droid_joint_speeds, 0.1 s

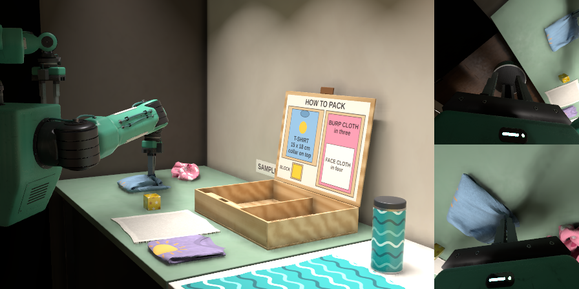R joints 96 8 -115 35 -64 91 -68, 782 -165 49, -16 -2 -99, 99 3 -16, 3. L joints 134 29 -108 92 127 -94 58, 547 126 338, 0 0 -100, -1 -100 0, 40. Torso joints 506. Base. Camera -1210 -982 493, 95 26 -15, 27 -96 0

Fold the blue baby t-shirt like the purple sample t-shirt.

[-0.11, -0.17, 0.00, -0.37, 0.01, 0.11, -0.15, 0.83, 0.00, 0.00, 0.00, 0.00, 0.00, 0.00, -0.01, 0.64, 0.000, 0.000, 0.000, 0.00]
